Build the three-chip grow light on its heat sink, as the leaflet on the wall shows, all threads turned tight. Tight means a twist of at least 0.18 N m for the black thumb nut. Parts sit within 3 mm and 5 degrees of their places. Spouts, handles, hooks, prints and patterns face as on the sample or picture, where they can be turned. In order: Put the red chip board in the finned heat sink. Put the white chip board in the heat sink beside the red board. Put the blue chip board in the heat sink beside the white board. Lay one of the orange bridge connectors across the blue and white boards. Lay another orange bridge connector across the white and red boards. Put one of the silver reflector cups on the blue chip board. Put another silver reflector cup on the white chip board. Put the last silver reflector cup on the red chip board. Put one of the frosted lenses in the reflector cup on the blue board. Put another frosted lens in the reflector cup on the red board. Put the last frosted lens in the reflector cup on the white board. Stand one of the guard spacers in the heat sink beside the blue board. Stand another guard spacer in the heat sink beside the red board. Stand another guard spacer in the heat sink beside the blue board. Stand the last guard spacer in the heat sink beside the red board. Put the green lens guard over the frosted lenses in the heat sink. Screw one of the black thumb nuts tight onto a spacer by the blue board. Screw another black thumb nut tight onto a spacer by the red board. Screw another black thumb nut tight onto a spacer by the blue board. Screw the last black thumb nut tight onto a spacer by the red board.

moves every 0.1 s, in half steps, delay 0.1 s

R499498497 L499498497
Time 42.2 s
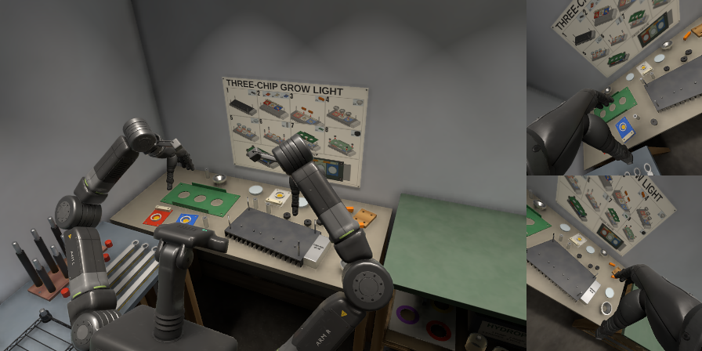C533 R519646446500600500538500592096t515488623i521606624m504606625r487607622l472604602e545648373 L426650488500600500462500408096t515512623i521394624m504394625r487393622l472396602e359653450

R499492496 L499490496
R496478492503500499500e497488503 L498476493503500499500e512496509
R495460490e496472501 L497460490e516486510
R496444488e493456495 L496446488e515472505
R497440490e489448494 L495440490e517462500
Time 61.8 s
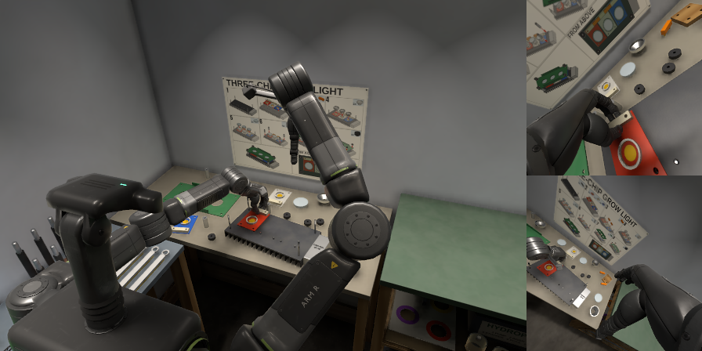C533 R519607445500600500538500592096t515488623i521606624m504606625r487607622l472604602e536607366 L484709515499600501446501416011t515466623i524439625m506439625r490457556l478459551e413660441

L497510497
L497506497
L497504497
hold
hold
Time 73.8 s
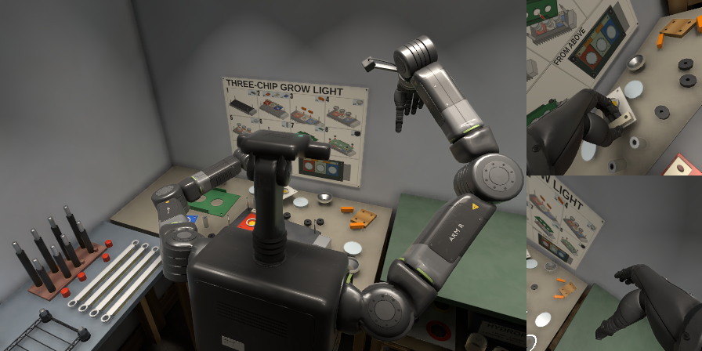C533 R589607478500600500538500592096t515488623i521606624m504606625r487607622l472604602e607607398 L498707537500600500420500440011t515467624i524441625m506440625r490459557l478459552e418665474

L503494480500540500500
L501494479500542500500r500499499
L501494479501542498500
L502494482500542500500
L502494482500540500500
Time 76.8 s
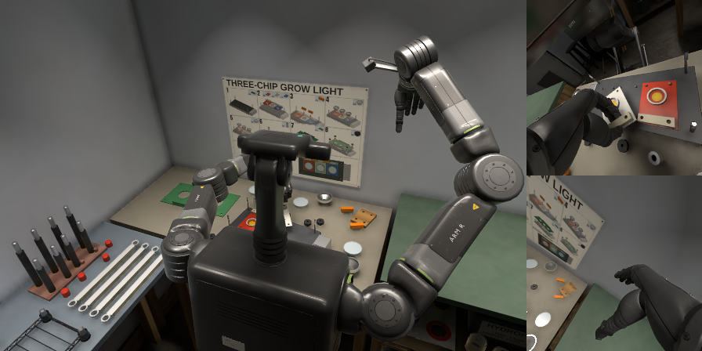C533 R589608478500600500538500592096t515488623i521606624m504606625r487607622l472604602e607607398 L500703511500600500492500600011t515467624i524441625m506440625r490457556l478459551e450656481

L501494479500540500500e521468501
L501494479500540500500e523468502
L501494481500540500500e520466499
L501494481500540500500e518472498
L501494479500542500500e515484499
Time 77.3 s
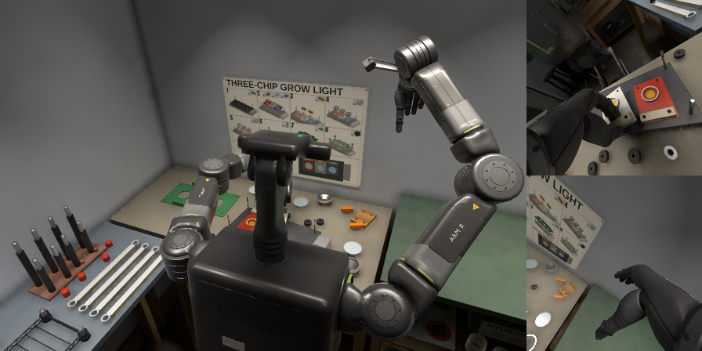C533 R589607478500600500538500592096t515488623i521606624m504606625r487607622l472604602e607607398 L501702507500600500526500596011t515467624i524441625m506440625r490457556l478459551e454647481

L501502481499540502500e514492497
L499512485499534502500e513498498
L500520487500524500500e511496498
L499524491500512500500e509500499
L499518497
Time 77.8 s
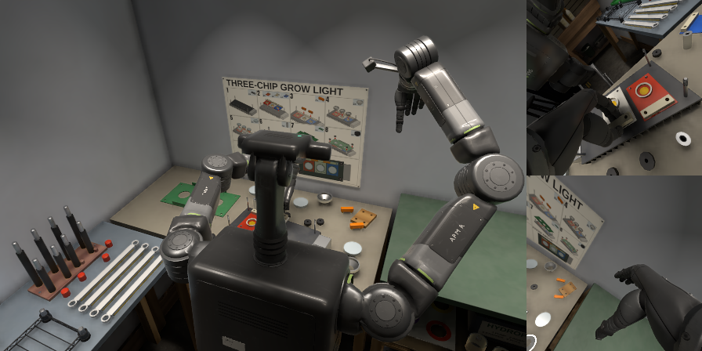C533 R589607478500600500538500592096t515488623i521606624m504606625r487607622l472604602e607607398 L501705503500600500553500585011t515467624i524441625m506440625r490457556l478459551e456645481

L499512497
L498504499
L499502497
hold
hold
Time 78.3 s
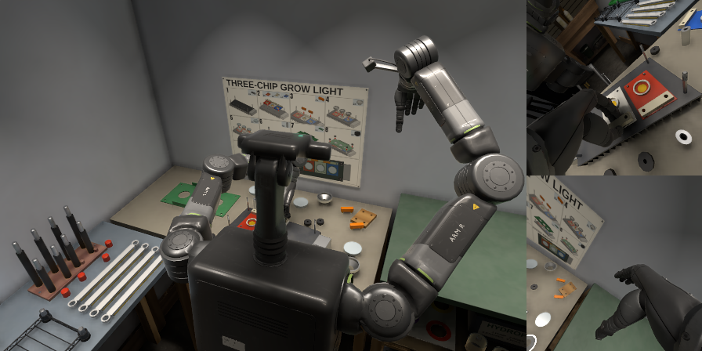C533 R589607478500600500538500592096t515488623i521606624m504606625r487607622l472604602e607607398 L501708503500600500553500585011t515467624i524441625m506440625r490457556l478459551e457645480

hold
hold
L498498499
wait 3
L497500501495500502500
L497504503490500503500
L497508501
L500510500
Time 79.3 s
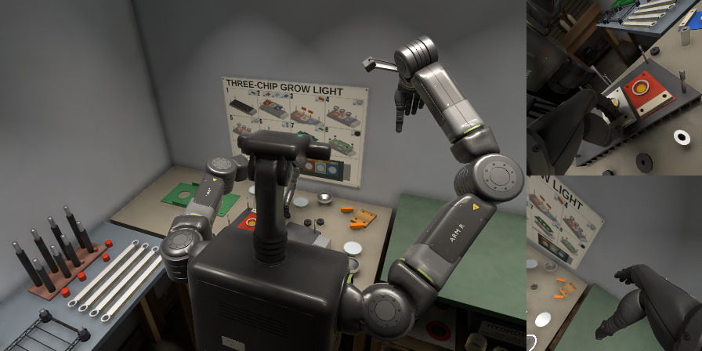C533 R589607477500600500538500592096t515488623i521606624m504606625r487607622l472604602e607607398 L501709504499600496553504585011t515467624i524441625m506440625r490457556l478459551e459647480

L499512497
L499512497
L498508499
hold
hold
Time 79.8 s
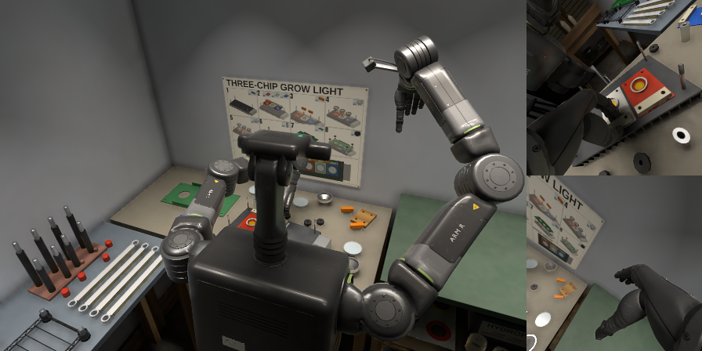C533 R589607477500600500538500592096t515488623i521606624m504606625r487607622l472604602e607607398 L501711504499600496553504585011t515467624i524441625m506441625r490457556l478459551e460649480

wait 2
Lt501490497i499506498m499506497
Lt500501500i500501500m500501500
Li500499500m500499500
Lt500501500i500498500m500498500
Lt500501500i500498500m500498500
Lt500502500i500497500m500497500
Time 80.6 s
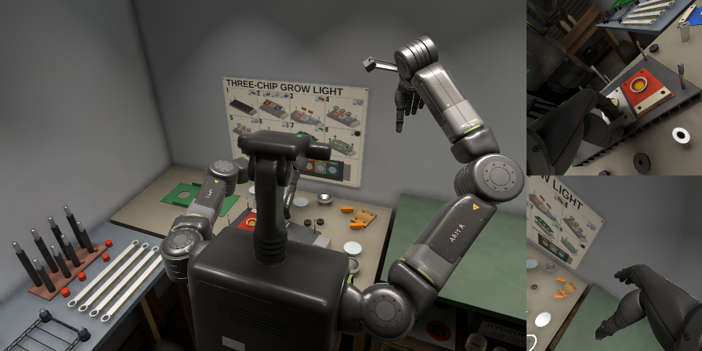C533 R589607477500600500538500592096t515488623i521606624m504606625r487607622l472604602e607607398 L501712504499600496553504585015t515469624i524439625m506439625r490457556l478459551e460649480

L499498497t500507500i500492500m500493500r500500503l500500502
Lt500506500i500491500r500501504l500501503
Lt500504500i500491500r500502507l501502506
Li500496500l500501504
Li500501500r500499503l500500502
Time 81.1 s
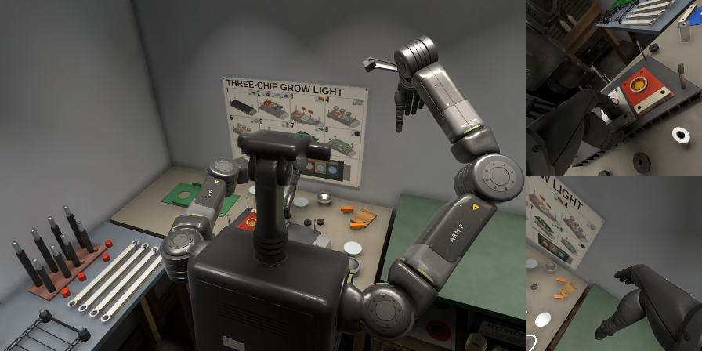C533 R589607478500600500538500592096t515488623i521606624m504606625r487607622l472604602e607607398 L501712504499600496553504585029t515475624i524430625m506432625r490459560l478460554e460649480

L499496497r500500502l500500502
Lr500500502
L498494499i500501500
L498486499l501500501
L499470497r500501501l501500501
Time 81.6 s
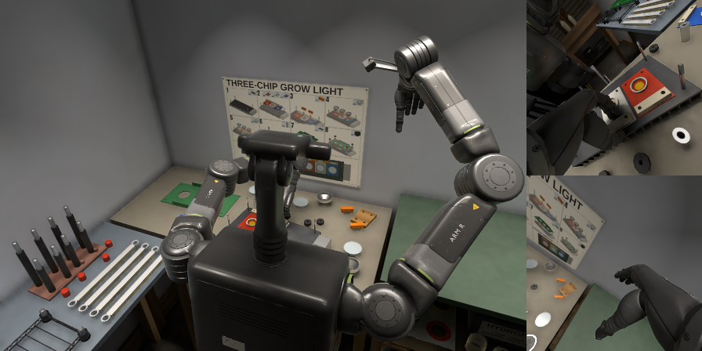C533 R589607477500600500538500592096t515488623i521606624m504606625r487607622l472604602e607607398 L501711504499600496553504585029t515476624i524431625m506432625r490459565l478460558e460649480

L494446498500496500500e496466501
L486420497500486500500l500500501e485440499
L475416497500476500500t500498500i500501500m500501500e473436499
L467434498500466500500t501493499i500503500m500503499r500500499l500500499e458452498
L460462500500460500500t500498500i500501500m500501500r500499500l500501500
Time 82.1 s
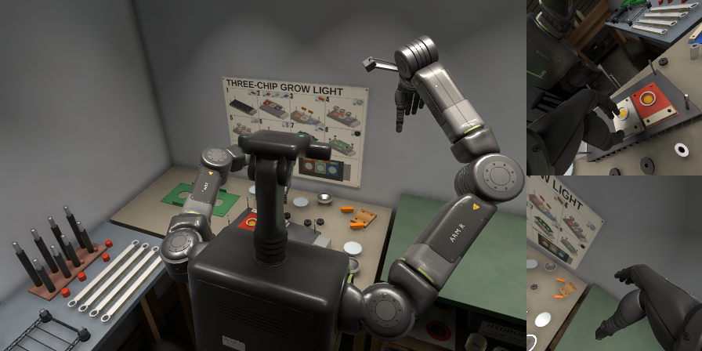C533 R589607477500600500538500592096t515488623i521606624m504606625r487607622l472604602e607607398 L498696504499600496543504590028t515475624i524432625m506432625r490460566l479461559e456638480

L460480500500460500500t500501500m500499500r500500501
L462490499500460500500i500499500r500500501
L460494498500458500500
L460498500500458500500
L460498500501458498500e439498493
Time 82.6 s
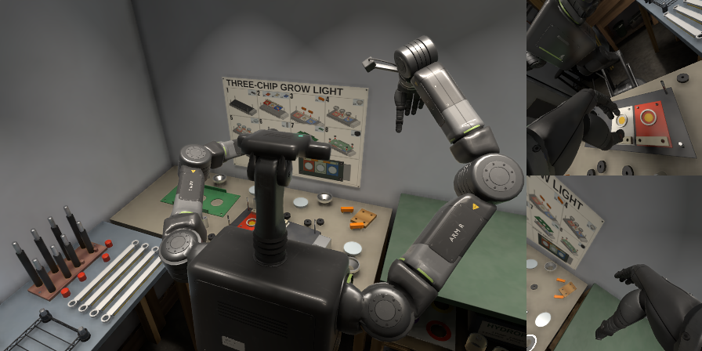C533 R589608478500600500538500592096t515488623i521606624m504606625r487607622l472604602e607607398 L488692504500600496509504600027t515474624i524432625m506432625r490460566l478461559e441635480

L462498499501460498500e440494489
L462498499500458500500
L462500499500458500500
L462498499500458500500
L460496498500460500500
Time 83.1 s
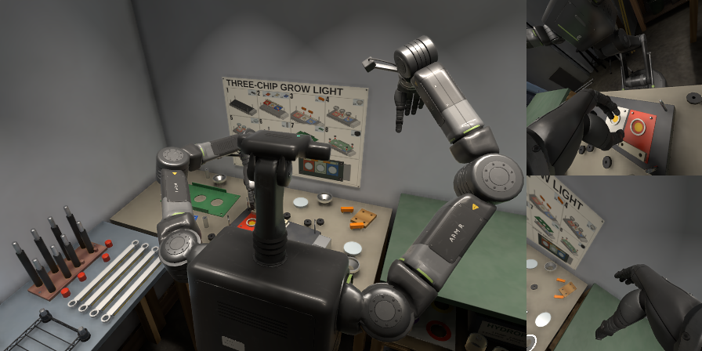C533 R589607478500600500538500592096t515488623i521606624m504606625r487607622l472604602e607607399 L479693505502600497473504596027t515474624i524432625m506432625r490460566l478461559e425635477

L460498498500460500500
L462498499502458501500e443496475
L462498499502458501500
L462496499500458500500
L462500499500460500500
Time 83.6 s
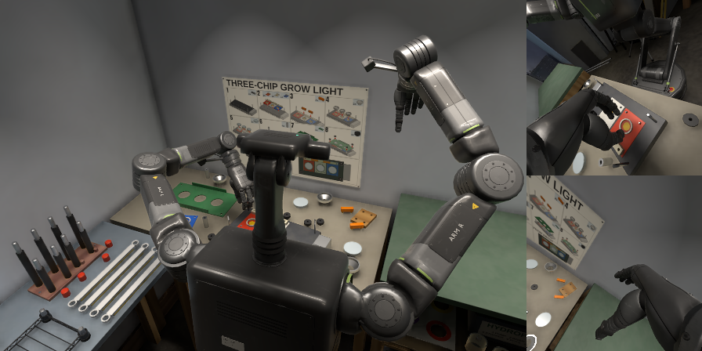C533 R589607478500600500538500592096t515488623i521606624m504606625r487607622l472604602e607607398 L469692505503600498441503581027t515474624i524432625m506432625r490460566l478461559e410635471

L462498499500460500500
L462498499500460500500
L462498499500458500500
L462498499502458501500
L462496499502458501500e453504459
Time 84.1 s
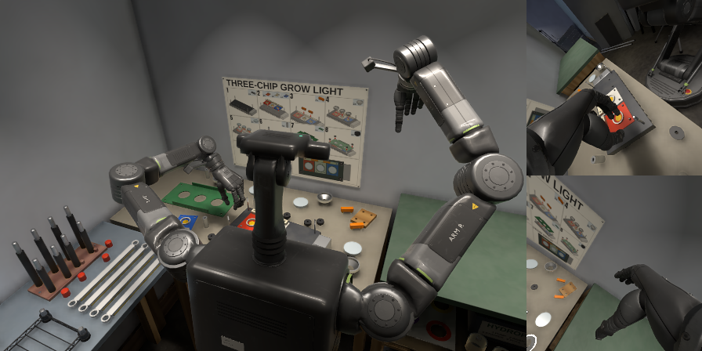C533 R589607478500600500538500592096t515488623i521606624m504606625r487607622l472604602e607607398 L460693505503600499416503554027t515474624i524432625m506432625r490460566l478461559e396637462

L463496497500460500500
L465498498500460500500
L463500497499458502500
L464498500499458502500
L462496499500458500500
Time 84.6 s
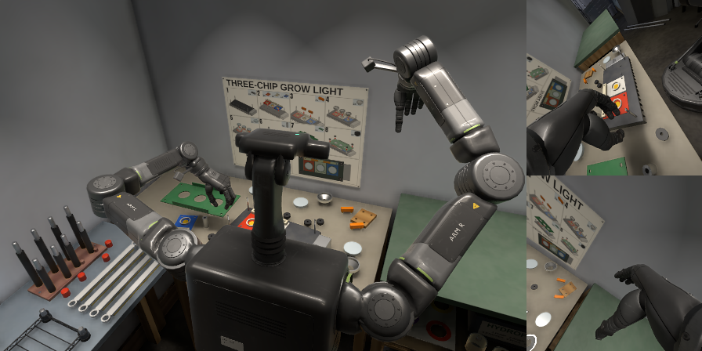C533 R589607478500600500538500592096t515488623i521606624m504606625r487607622l472604602e607607398 L450693505502600500402502521027t515474624i524432625m506432625r490460566l478461559e385640451

L462496499500460500500
L462496499502460501500
L464498500499460502500
L464498500500458500500
L464498500500458500500e477530458
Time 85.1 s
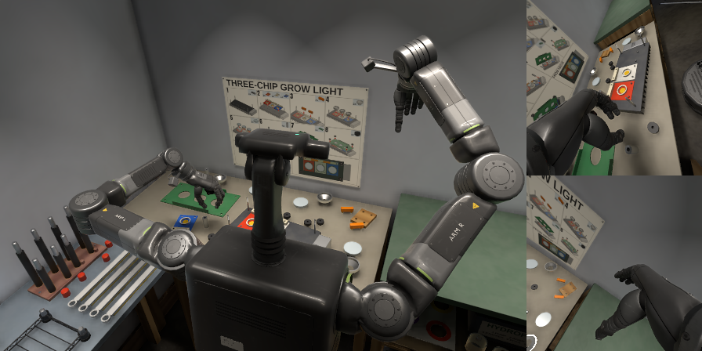C533 R589607478500600500538500592096t515488623i521606624m504606625r487607622l472604602e607607398 L440693506502600500401502486027t515474624i524432625m506432625r490460566l478461559e376645440

L463498497502458501500e479534458
L462498499499460502500e483530460
L464496500499460502500e485524460
L462496499500458500500e487522461
L463498497500458500500e488524464
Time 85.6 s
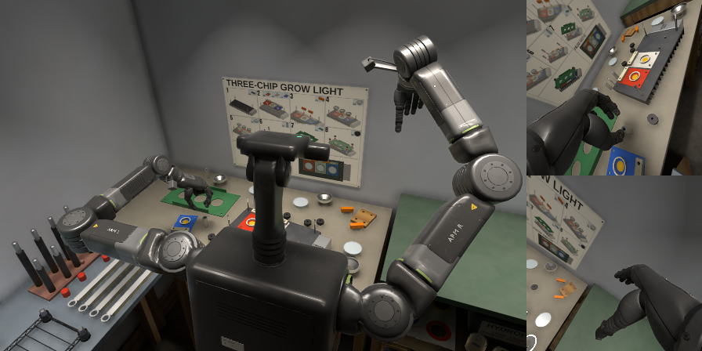C533 R589607478500600500538500592096t515488623i521606624m504606625r487607622l472604602e606607399 L431693506501600501412501452027t515474624i524432625m506432625r490460566l478461559e371652430

L462498499500458500500e491522467
L465498498499460502500
L466496500499460502500
L464498500499460502500
L464498500500458500500
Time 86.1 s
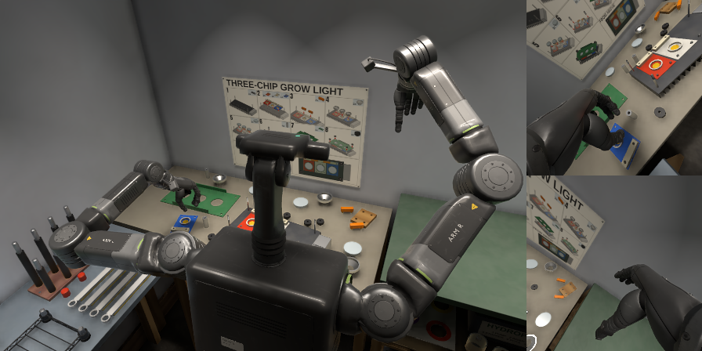C533 R589607478500600500538500592096t515488623i521606624m504606625r487607622l472604602e607607399 L421693506500600501435501424027t515474624i524432625m506432625r490460566l478461559e369657422

L462498499500458500500
L463498497500458500500
L463500497500460500500e498512482
L465510498499460502500e499516485
L466528500499460502500e499514485
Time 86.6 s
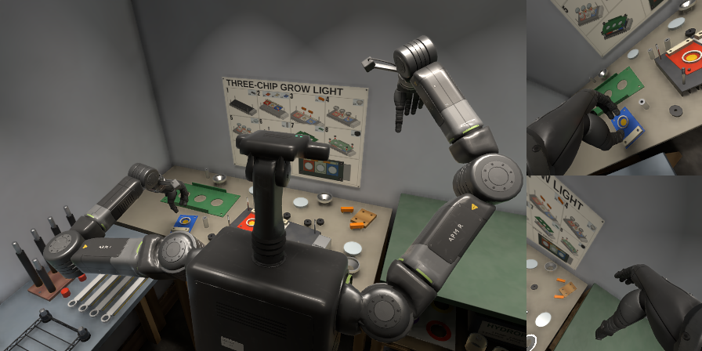C533 R589607478500600500538500592096t515488623i521606624m504606625r487607622l472604602e607607399 L412694506501600501466501406027t515474624i524432625m506432625r490460566l478461559e367660416

L474552501500468500500
L484580498500482500500
L495580496
L499554497
L501526498
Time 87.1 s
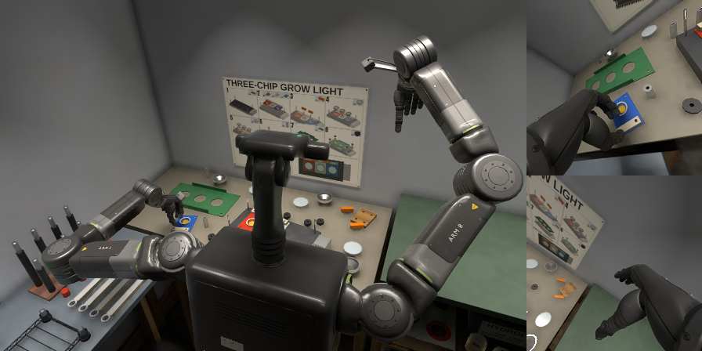C533 R589607478500600500538500592096t515488623i521606624m504606625r487607622l472604602e607607399 L407709507500600500484500401027t515474624i524432625m506432625r490460566l478461559e367661413

L501512498
L503504499
L503502499
hold
hold
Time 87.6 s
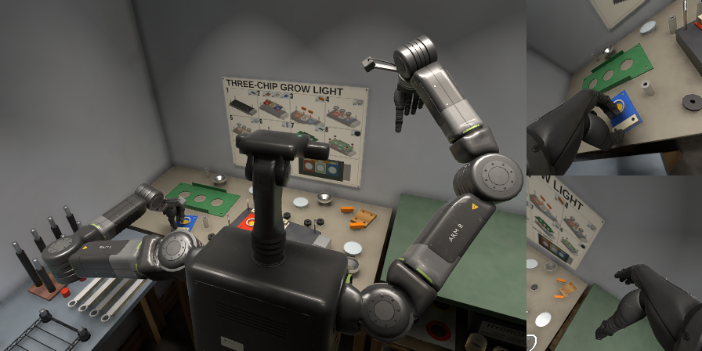C533 R589607478500600500538500592096t515488623i521606624m504606625r487607622l472604602e607607399 L407712507500600500484500401027t515474624i524432625m506432625r490460566l478461559e367661413

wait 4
L503496499
hold
hold
L503510497
L503524497t500498500i500502500m500503500
L503534497t500496500i500505500m500505500e502506505
L503530497
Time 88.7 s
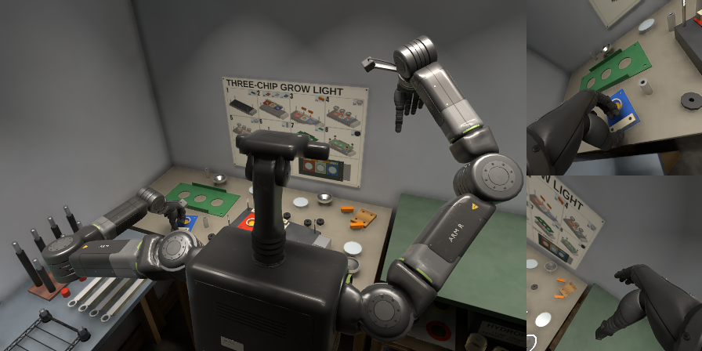C533 R589607478500600500538500592096t515488623i521606624m504606625r487607622l472604602e607607399 L408716507500600500484500401025t515473624i524433625m506433625r490460566l478461559e367660413

L503518497500500500500t500496500i500505500m500505500
Lt500497500i500505500m500505500
L501498498t500497500i500505500m500505500
Lt500497500i500505500m500505500
Lt500496499i500502499m500502499r500500499
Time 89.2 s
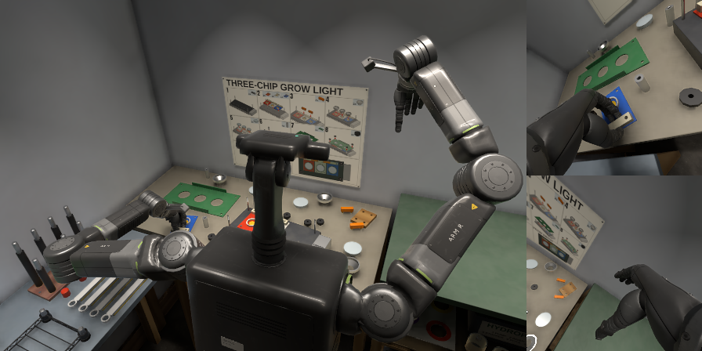C533 R589607478500600500538500592096t515488623i521606624m504606625r487607622l472604602e607607399 L408719506500600500484500401014t515470624i524440626m506440626r490460566l478461559e367661413

Lt501487496i499505498m500505497r500500497l501499498
Lt502478492i498508496m499508495
Lt502478492i498509496m499509495r500500497l501499497
L501494498t502478492i498511496m499510495r500500497
L501480498r500500497l500500498
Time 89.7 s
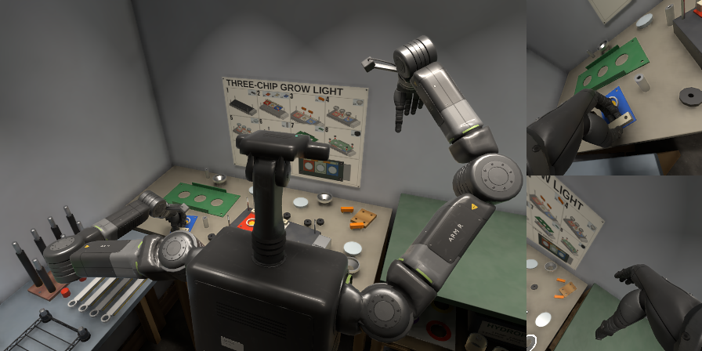C533 R589607478500600500538500592096t515488623i521606624m504606625r487607622l472604602e607607399 L408719506500600500484500401011t515467624i523441625m506441625r490460563l479460557e367661413

L503460499m500510496r500500497l500500498
L503428499r500500497l500500498
L504402499500502500500
L514392497500512500500m499511495r500499497l500499498e501498509
L527402495500524500500e504500518
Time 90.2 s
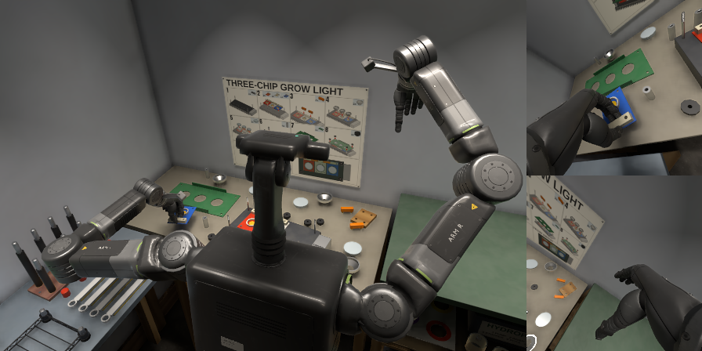C533 R589607478500600500538500592096t515488623i521606624m504606625r487607622l472604602e607607399 L408705507500600500483500401011t515467624i524441625m506440625r490460559l479460554e367661413

L539428493500534500500
L543454494500538500500r500499499l500499498
L545480493500540500500
L545488493500540500500
L545494493500542500500r499499499
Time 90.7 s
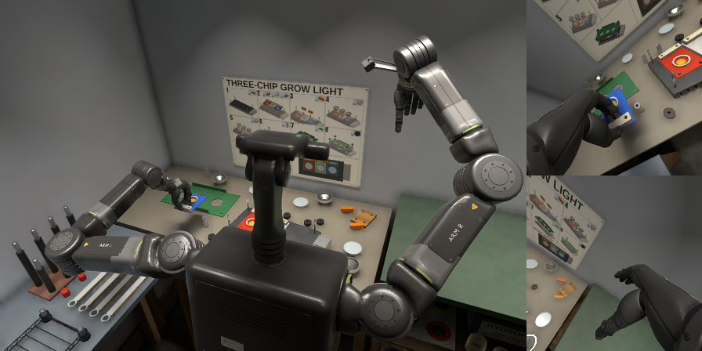C533 R589607478500600500538500592096t515488623i521606624m504606625r487607622l472604602e607607399 L418692505500600500454500411011t515467624i524441625m506441625r490458557l478459551e368659418

L546496491500542500500
L546498491500540500500
L546498491500540500500
L545498493500540500500
L545496493501542498500
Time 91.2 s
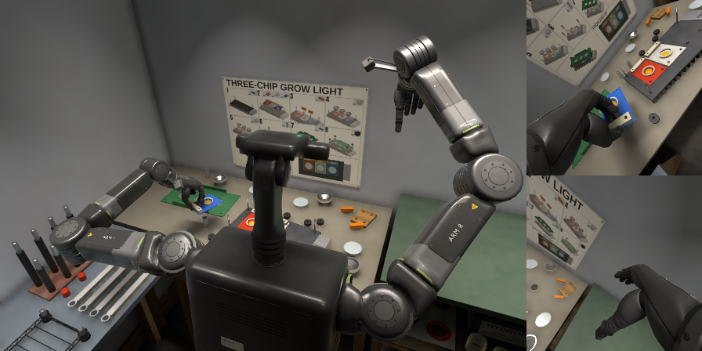C533 R589607478500600500538500592096t515488623i521606624m504606625r487607622l472604602e607607399 L429692504499600500426499433011t515467624i524441625m506441625r490458556l478458551e369655424

L548496492501542498500
L546496491500540500500
L546498491500540500500
L545496493500540500500
L545496493501540498500
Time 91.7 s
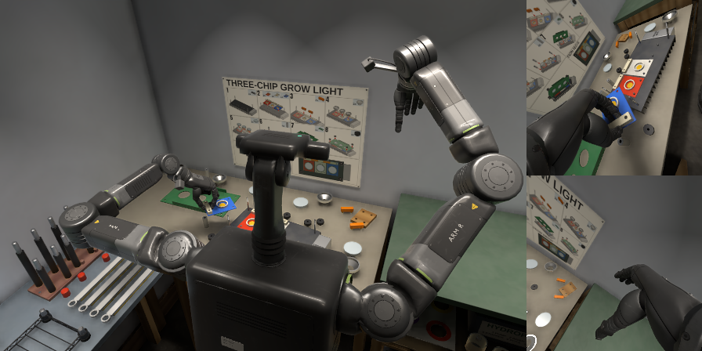C533 R589607478500600500538500592096t515488623i521606624m504606625r487607622l472604602e607607399 L440692503500600500407500463011t515467624i524441625m506441625r490458556l478458551e372650433

L545496493500540500500
L544498490500540500500
L546496491500540500500
L546496491501540498500e530474545
L545496493501540498500e534474547
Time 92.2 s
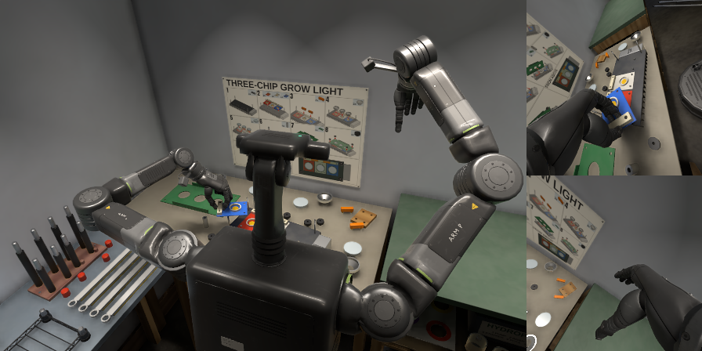C533 R589607478500600500538500592096t515488623i521606624m504606625r487607622l472604602e607607399 L452692501500600500400500497011t515467624i524441625m506441625r490458556l478458551e378644443

L546498491500542500500e538476548
L546500491500542500500e542480549
L545496493500540500500e542482547
L545496493500540500500e544482544
L546496491500540500500e548484543
